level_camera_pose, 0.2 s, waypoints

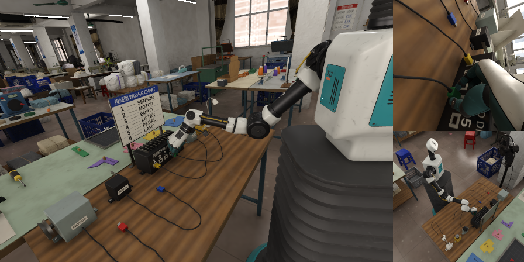R -164 514 812, -36 90 26, -59 0 -81, 6, tips 15 31 124, 15 60 125, 6 45 63, -10 43 56, -22 42 51. Base. Camera 563, -4 43 90, 100 9 0
R459628453464590526441500419006t500500500i500500500m500500500r500500500l500500500 B500500500

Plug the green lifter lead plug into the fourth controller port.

R459629454464590526441500419000t502519493i503480492r500499500
